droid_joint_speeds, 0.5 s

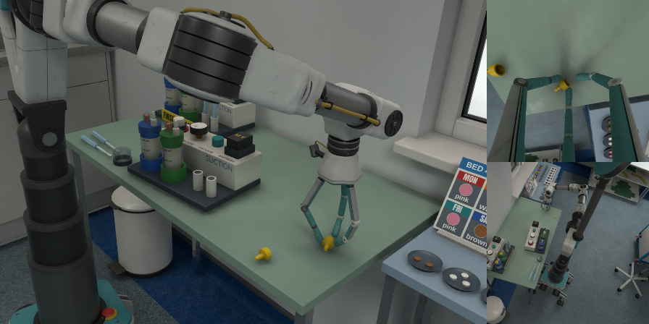R joints 80 86 -102 87 -90 67 -142, 415 -547 819, 0 0 -100, 81 -59 0, 29, tips 0 -20 200, 23 14 200, -12 10 196. Torso joints 381. Base. Camera -241 -1096 1394, 55 72 -44, 80 -59 3

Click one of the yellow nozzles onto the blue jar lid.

[0.01, 0.12, 0.10, 0.49, -0.15, 0.13, 1.50, 0.92, 0.000, 0.000, 0.000, 0.000, 0.000, 0.000, 0.000, 0.000, 0.000, 0.000, 0.000, 0.000, 0.000]
